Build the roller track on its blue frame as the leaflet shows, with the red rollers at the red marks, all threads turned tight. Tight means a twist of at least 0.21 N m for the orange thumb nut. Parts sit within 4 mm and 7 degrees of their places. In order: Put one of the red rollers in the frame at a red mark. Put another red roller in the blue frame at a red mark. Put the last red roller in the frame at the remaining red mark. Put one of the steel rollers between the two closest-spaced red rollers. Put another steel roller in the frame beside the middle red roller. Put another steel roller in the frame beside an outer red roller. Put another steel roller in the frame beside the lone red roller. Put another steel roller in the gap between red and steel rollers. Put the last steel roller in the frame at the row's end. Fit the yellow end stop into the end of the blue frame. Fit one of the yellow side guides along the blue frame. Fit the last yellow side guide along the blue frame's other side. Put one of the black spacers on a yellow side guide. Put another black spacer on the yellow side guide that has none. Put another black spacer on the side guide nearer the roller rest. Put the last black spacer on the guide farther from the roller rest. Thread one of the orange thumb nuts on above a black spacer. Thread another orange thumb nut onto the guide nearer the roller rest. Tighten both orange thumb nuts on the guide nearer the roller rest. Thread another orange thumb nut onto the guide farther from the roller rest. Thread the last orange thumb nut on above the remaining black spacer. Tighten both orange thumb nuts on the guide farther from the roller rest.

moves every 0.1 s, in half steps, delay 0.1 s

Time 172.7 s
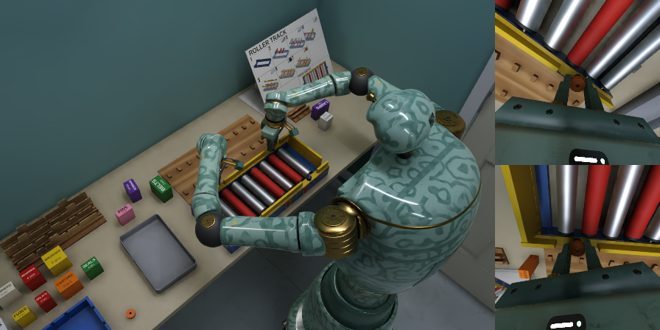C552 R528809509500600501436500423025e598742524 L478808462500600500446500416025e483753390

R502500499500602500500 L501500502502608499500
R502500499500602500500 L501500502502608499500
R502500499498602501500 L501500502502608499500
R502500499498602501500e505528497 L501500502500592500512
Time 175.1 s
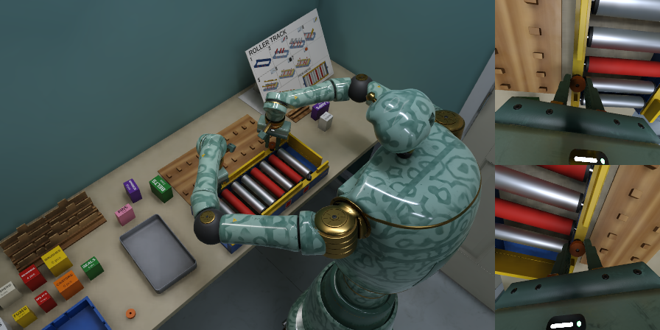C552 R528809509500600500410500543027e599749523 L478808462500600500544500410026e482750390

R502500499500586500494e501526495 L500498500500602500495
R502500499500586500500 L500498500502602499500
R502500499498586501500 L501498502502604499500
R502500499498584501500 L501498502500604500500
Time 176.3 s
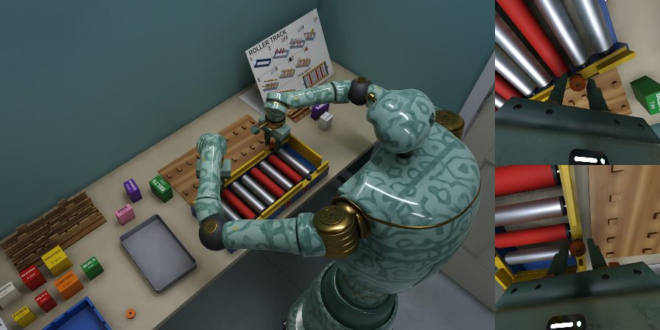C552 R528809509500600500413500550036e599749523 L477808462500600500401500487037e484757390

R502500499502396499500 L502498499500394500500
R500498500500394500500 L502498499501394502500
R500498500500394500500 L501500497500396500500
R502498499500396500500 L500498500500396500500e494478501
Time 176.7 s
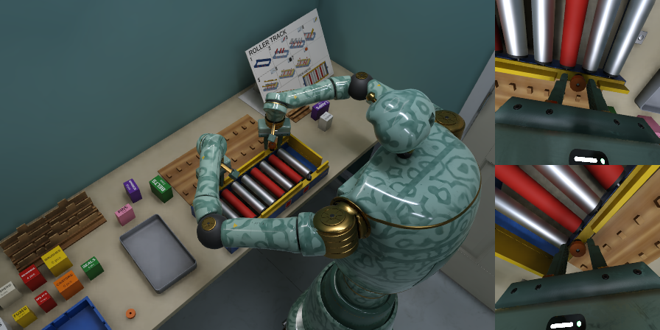C552 R528809509500600500404500472036e598744523 L478808462500600501440500420037e483754389

R502498499501394502500 L500498500498394501500
R502500499501394502500 L502498499500394500500
R500498500500394500500 L502498499500394500500
R500498500500396500500 L502500499500396500500
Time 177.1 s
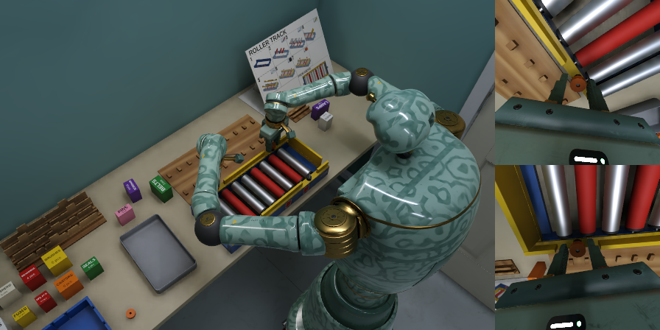C552 R528809509499600500446500416036e598741524 L477808462500600500507500400037e482750389

R500498500500394500500 L500498500500394500500
R502500499502394499500 L500498500500394500500
R502498499502394499500 L499498498498394501500
R502498499500396500500e500494500 L501500497498396501500
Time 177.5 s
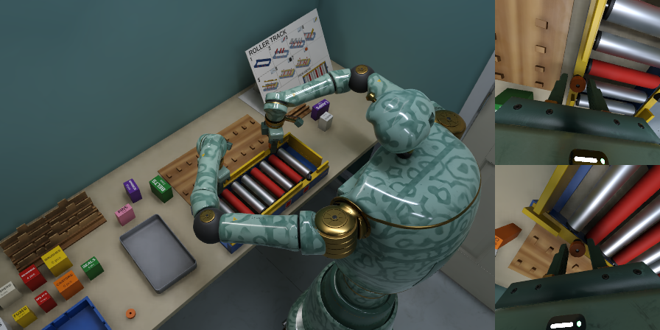C552 R528809509500600500523500403036e597737523 L477808462500600501577500436037e482747390

R500498500500394500500 L502498499500396500500
R500500500500394500500 L503498501500396500500
R500498500500408500485 L502498499500394500500
R502498499500484500500 L502500499500394500500
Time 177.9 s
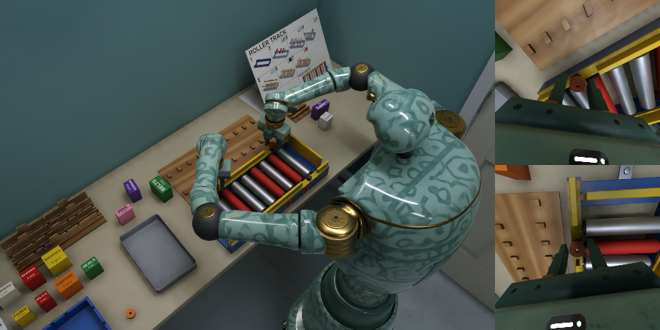C552 R528809509500600500586500450036e597735523 L478808462500600500599500511037e481744390

R502500499500566500500 L500498500501396502500
R502500499500600500500 L500498500500396500500
R502500499500606500493 L501498497500410500485
R502500499498606501504 L501500497500484500500
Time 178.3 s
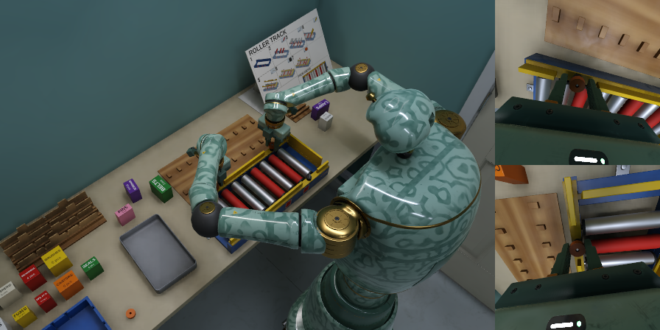C552 R528809509500600500570500429027e597735523 L477808462500600500561499579037e481741391

R502500499498606501500 L502498499500564500500
R502500499500606500500 L502498499500600500500
R502500499500606500500 L502498499500606500495
R502500499500606500500e505524501 L502498499500606500500
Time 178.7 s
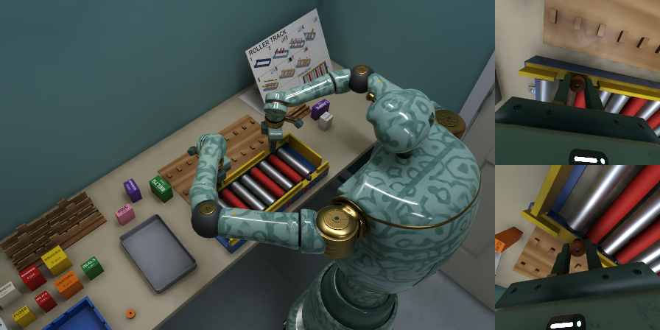C552 R528809509500600500487500401027e597739524 L478808462500600500585500552026e481743390

R502500499498606501500 L502498499500606500500
R502500499498606501500 L500498500500604500500e502508499
R502500499498606501500 L500498500500604500500
R502500499498606501500 L500500500500604500500
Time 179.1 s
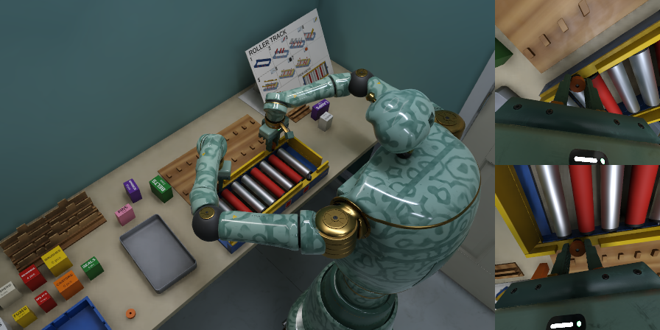C552 R528809509500600500425500433027e598743524 L478808462500600500599500484026e481745390

R502500499498606501500 L499500498500606500500
R502500499498606501500 L499500498500606500500
R502500499498604501500 L500500500500604500500
R502500499500604500500 L500500500500604500500
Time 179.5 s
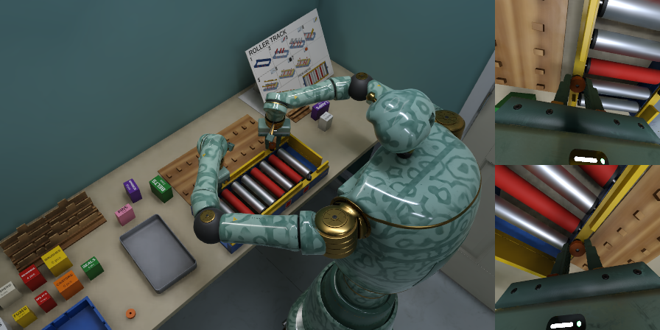C552 R528809509500600500400500509027e599747523 L478808462500600500557500418025e482748390

R502500499500606500500 L500500500499606498500
R502500499498606501500 L500500500499606498500
R502500499498604501500 L500500500500604500500
R502500499498606501500 L498500501502606499500
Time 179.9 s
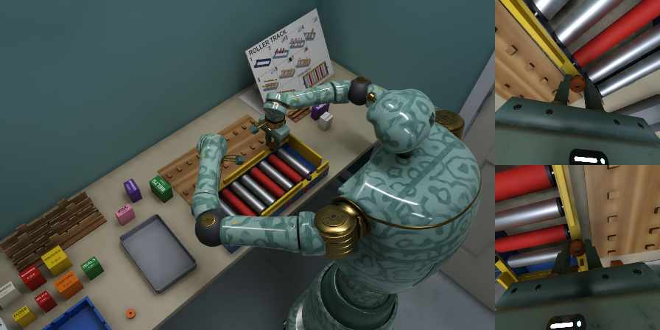C552 R528809509500600500437499578027e599751523 L478808462500600500481500402025e483752390

R502500499498592501510 L498500501502606499500
R502500499500516500500e501510497 L499500503500604500500
R502500499499434498500 L501500502500604500500
R500498500500400500500 L501500502502606499500
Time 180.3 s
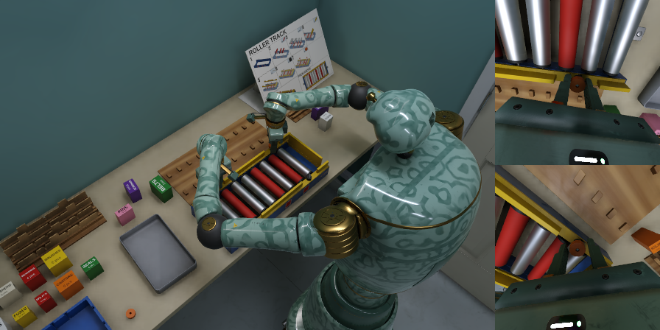C552 R528810509500600501484499599037e600755522 L478808462500600500416500446025e484755390

R500498500500394500500 L501500502502592499512
R502500499500394500500 L501500502500516500500
R500498500500396500500 L501500502500436500500
R500498500500394500500 L501498502501402502500
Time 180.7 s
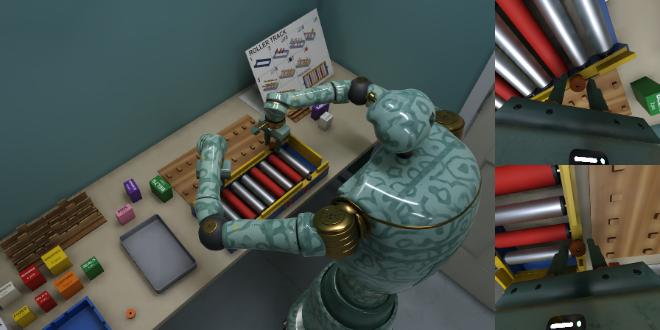C552 R528810509500600500419500559037e599750523 L477808462500600500400500494037e484757390

R502498499500392500500 L502498499501394502500
R502498499501394502500 L501498497500394500500
R500498500501394502500 L502500499500394500500
R500500500502394499500 L500498500500394500500
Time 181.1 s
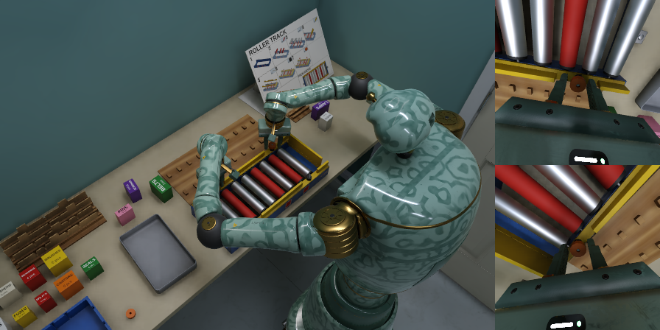C552 R528810509500600500402500482037e599745524 L478808462500600500432500426037e483754390

R500498500502396499500 L500498500500394500500
R502498499500394500500 L502498499500394500500
R502498499500394500500 L502500499500396500500
R502500499500396500500 L502498499500396500500
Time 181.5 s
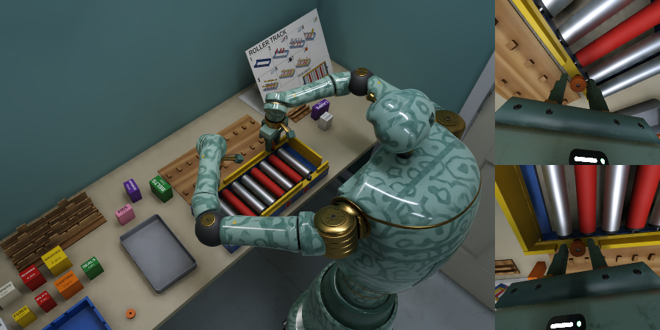C552 R528810509500600500446500416037e598740524 L478808462500600500507500400037e483751390

R499498498500396500500 L501498497498396501500
R499498498500394500500 L500498500498396501500
R500498500500394500500e500494500 L500500500501394502500
R503500501500394500500 L500498500501394502500
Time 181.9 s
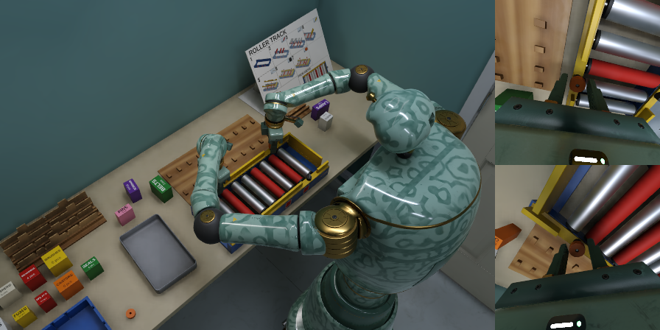C552 R528809509500600500533500405037e597737523 L478808462500600500582500443037e482747390

R502500499500394500500 L501498497500394500500
R500498500501394502500 L502498499500394500500
R500498500500410500485 L502500499500396500500e498478504
R502498499500484500500 L500498500500396500500
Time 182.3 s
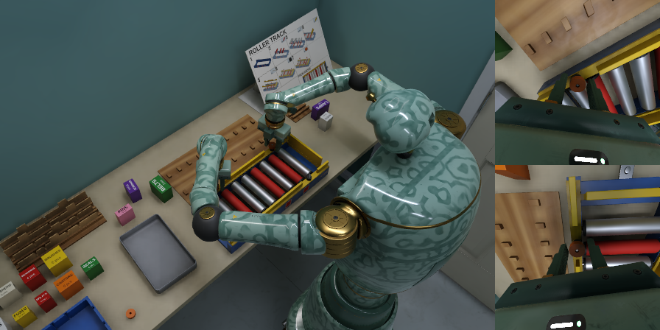C552 R528810509499600500590501457037e596734523 L478808462500600500598500520037e481743390

R502500499500564500500 L500498500500394500500
R502500499500600500500 L502500499500394500500
R502500499500606500500 L502498499500410500485
R502500499498606501496 L502498499500484500500
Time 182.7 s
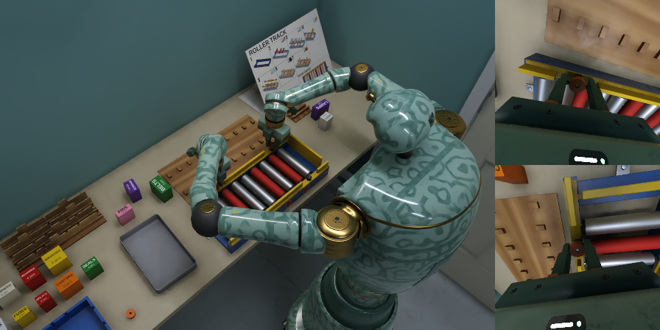C552 R528810509500600500563500422025e597736523 L478809462500600500554500584037e481740391

R502500499498598501500 L502498499500556500500
R502500499500562500500 L502500499500556500500
R502500499500522500500
L502500499500504500494
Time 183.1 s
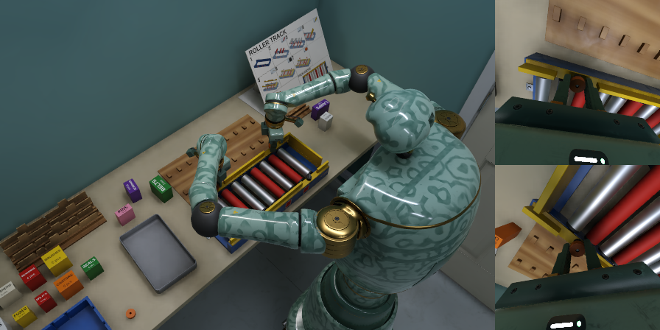C552 R528810509500600500511500401025e597738524 L477808462500600500570500571026e481741391

hold
hold
hold
R502500499500544500500 L502500499500544500500
R502500499498590501500 L502500499500590500500
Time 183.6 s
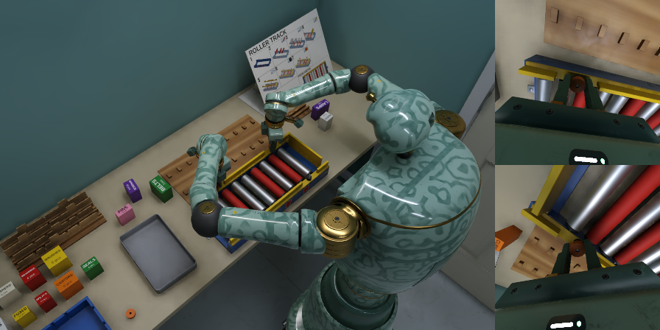C552 R528810509500600500510500400025e597738524 L477808462500600500571500570026e481741391

R502500499498604501500 L502500499500606500500
R502500499498604501500 L502500499499608498500
R502500499498606501500e504524500 L502500499499608498500
R502500499498606501500 L502500499502608499500
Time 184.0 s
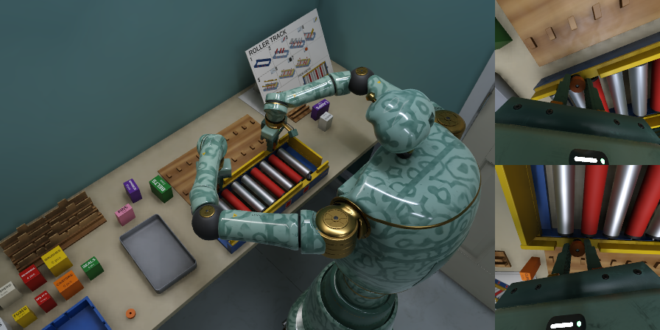C552 R528810509500600501433500426025e598742524 L478808462500600500600500493026e481745390

R502500499498606501500 L500500500502608499500
R502500499498606501500 L500500500500608500500
R502500499498606501500 L500500500500606500500
R502500499498606501500 L500500500500606500500
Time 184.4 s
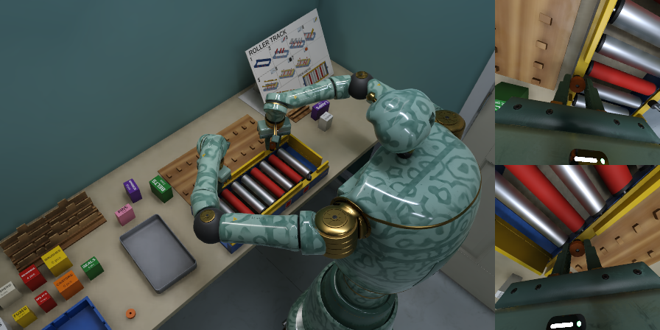C552 R528810509500600501401500488025e598745523 L478808462500600500570500429026e482748390

R502500499498606501500 L500500500500608500500
R502500499498604501500 L500500500500608500500
R502500499498604501500 L500500500500608500500
R502500499498606501500 L500500500500608500500
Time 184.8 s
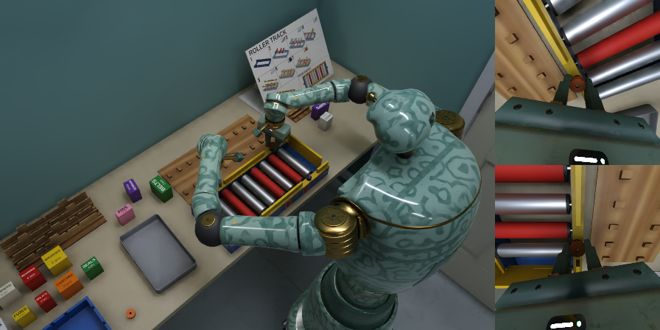C552 R528810509500600501422499563025e599749523 L478808462500600500496500400026e483751389

R502500499498606501500e503530494 L500500500500606500500
R502500499497592499512 L499500503500608500500
R502500499497516499500 L499500503500608500500
R502500499500436500500 L499500503500608500500
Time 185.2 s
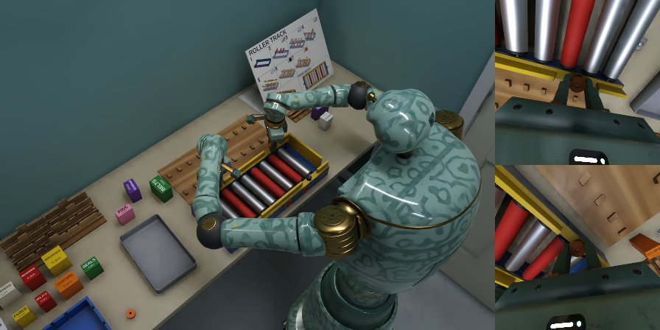C552 R528810509500600500488500599030e599755521 L478808462500600500424500435026e484755390

R500500500501400502500 L501500502502606499500
R500498500500394500500 L501500502502592499510
R500498500500394500500 L501500502500518500500
R500498500500394500500 L501500502500438500500
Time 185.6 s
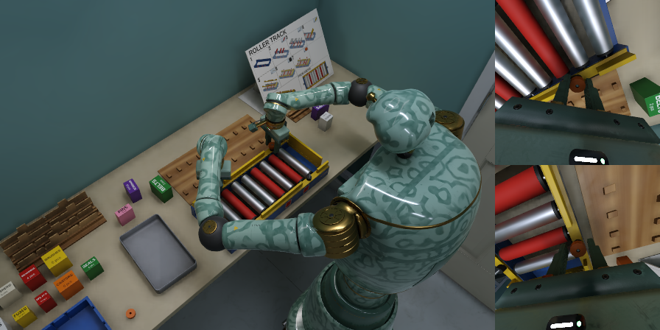C552 R528810509500600500425500566037e599749523 L478809462500600500400500507036e485758390

R501498502502394499500 L501498502500402500500
R502498499502396499500 L502498499500396500500
R501498497500394500500 L500498500501394502500
R500498500500394500500 L500498500501396502500
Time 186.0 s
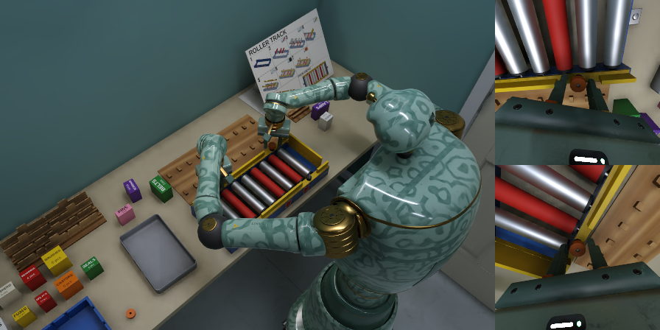C552 R528810509500600500400500501037e598746523 L478809462500600500415500448036e484755390

R502500499500394500500 L502498499500396500500
R502498499500394500500 L502498499500396500500
R502500499500394500500 L500500500500396500500
R500498500500394500500 L500500500500396500500
